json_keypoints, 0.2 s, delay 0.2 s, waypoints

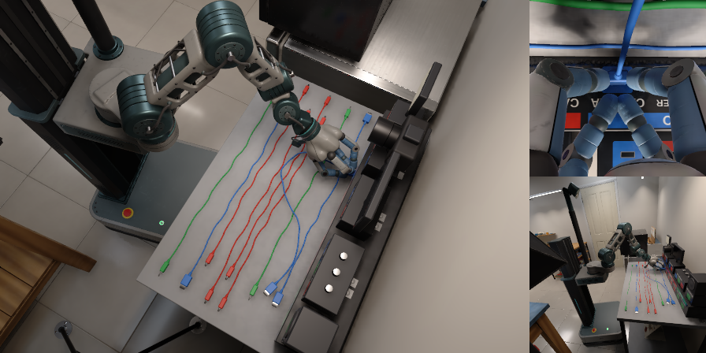R 713 15 50, 79 -15 -60, 55 61 57, 15, tips 0 -23 157, 24 0 158, 0 10 153, -10 0 153. Base. Camera 588 -469 1035, -9 37 -93, 96 28 2
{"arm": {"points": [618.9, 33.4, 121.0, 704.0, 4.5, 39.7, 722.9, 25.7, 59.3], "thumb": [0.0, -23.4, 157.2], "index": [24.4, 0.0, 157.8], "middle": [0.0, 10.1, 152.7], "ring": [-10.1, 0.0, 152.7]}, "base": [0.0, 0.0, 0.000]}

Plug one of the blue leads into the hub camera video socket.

{"arm": {"points": [599.0, 37.5, 129.2, 676.0, -1.3, 39.6, 712.0, 39.3, 77.1], "thumb": [0.0, -35.8, 157.2], "index": [37.3, 0.0, 156.6], "middle": [0.0, 30.1, 155.9], "ring": [-30.1, 0.0, 155.9]}, "base": [-0.2, 0.0, 0.001]}
